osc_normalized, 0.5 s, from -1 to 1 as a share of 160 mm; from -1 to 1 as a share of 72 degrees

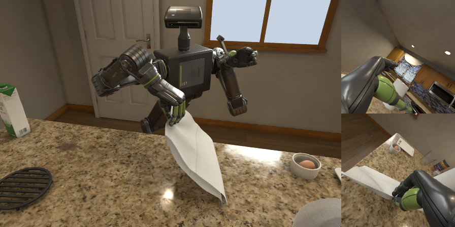R 513 -377 1164, -1 1 -100, 68 73 1, 0, tips 14 38 125, 21 51 126, 4 50 125, -12 47 122, -28 49 109. L 458 -69 1302, 51 -85 9, -76 -50 -42, 96, tips 15 12 123, 21 -106 124, 4 -106 125, -13 -107 122, -28 -104 102. Camera 1076 -725 1551, -75 45 -49, 52 85 -1

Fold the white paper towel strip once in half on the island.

[-0.570, -0.712, -0.698, 0.116, -0.105, 0.005, 1.00, 0.000, 0.000, 0.000, 0.000, 0.000, 0.000, 0.000, 0.000, 0.000, 0.000, 0.000, 0.000, 0.000, 0.000, 0.000, -0.010, 0.004, 0.004, 0.000, 0.000, 0.000, -1.00, 0.000, 0.000, 0.000, 0.000, 0.000, 0.000, 0.000, 0.000, 0.000, 0.000, 0.000, 0.000, 0.000, 0.000, 0.000]
